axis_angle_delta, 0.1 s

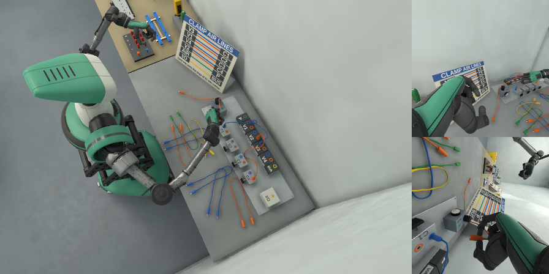R 591 -210 174, 80 20 -56, -24 97 1, 1, tips 18 34 107, 24 55 108, 7 46 62, -10 43 55, -22 42 51. L 404 255 324, 8 -70 -71, -97 9 -21, 13, tips 17 -27 107, 18 -66 108, 6 -43 75, -10 -40 66, -22 -39 60. Base. Camera 253 -731 1425, 16 33 -93, 90 -43 0

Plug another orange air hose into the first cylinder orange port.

right position: 1.3 -3.8 -2.9; rotation: 0.24 -0.94 0.25 8.1; gripper: 0.0; thumb: 0.3 1.3 -0.7; index: -0.2 -1.3 -0.8; middle: 0.0 0.0 0.0; ring: 0.0 0.0 0.0; little: 0.0 0.0 0.0
left position: 0.0 0.0 0.0; gripper: 1.3; thumb: 0.0 0.0 0.0; index: 0.0 0.0 0.0; middle: -0.1 0.0 0.0; ring: 0.0 0.1 -0.1; little: 0.0 0.0 -0.1
base: 0.0 0.0 0.0
